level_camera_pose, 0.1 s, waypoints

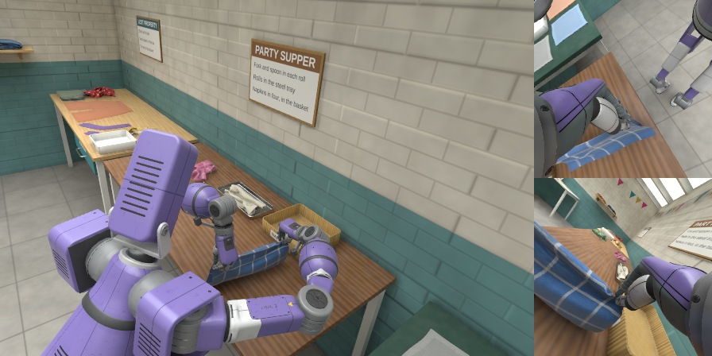R 119 800 1021, -12 89 44, -55 -43 72, 0, tips 16 40 125, 22 52 126, 4 49 126, -13 47 122. L -114 789 841, -32 90 29, -55 -43 72, 0, tips 14 -38 124, 22 -48 125, 5 -48 126, -13 -47 122. Base. Camera 937, 3 46 89, 100 -7 0
R530700505488589544445457572000t500500500i500500500m500500500r500500500 L471697460468590529445457572000t500500500i500500500m500500500r500500500 B500500500

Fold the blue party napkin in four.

R538710495489590542444459572000t502523490i498486494m501493496 L480707449470591528444459572000t504476490i498512495m500508496
